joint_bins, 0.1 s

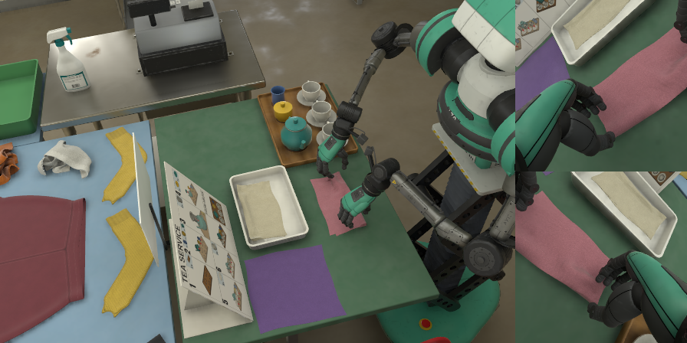R joints 14 64 -45 125 38 -64 46, 337 -203 48, -28 2 -96, 95 16 -27, 36, tips 15 22 124, 21 72 125, 4 75 125, -13 73 122, -27 75 109. L joints 22 21 -59 114 9 -90 60, 339 -13 49, -23 -3 -97, -97 6 23, 37, tips 15 -21 124, 21 -73 125, 4 -74 125, -13 -75 121, -28 -77 109. Torso joints 343. Base. Camera 759 861 1282, -10 -67 -73, -97 22 -7

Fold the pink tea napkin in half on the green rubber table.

120 133 130 134 116 136 139 112 128 128 128 128 128 128 128 128 128 128 128 128 128 128 128 125 131 124 133 120 131 131 112 128 128 128 128 128 128 128 128 128 128 128 128 128 128 128 128 128 128 128
